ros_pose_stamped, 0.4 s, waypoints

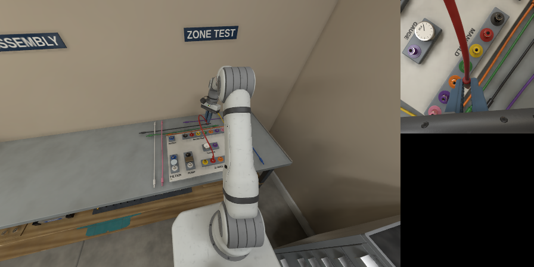R 637 -60 113, -17 23 -96, 78 62 1, 10. Base. Head -13 46. Camera 2 132 675, 68 -16 -72, -22 -97 0
pose: {position: {x: 0.6365, y: -0.0600, z: 0.1135}, orientation: {x: -0.429, y: -0.891, z: -0.068, w: 0.130}}
gripper: {position: 0.0104}
base: {forward: 0.0000, left: 0.0000, turn_left: 0.000}
head: {pan: -0.225, tilt: 0.802}

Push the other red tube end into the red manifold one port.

pose: {position: {x: 0.6200, y: 0.0303, z: 0.1118}, orientation: {x: -0.353, y: -0.869, z: -0.137, w: 0.318}}
gripper: {position: 0.0000}
base: {forward: -0.0001, left: 0.0000, turn_left: 0.000}
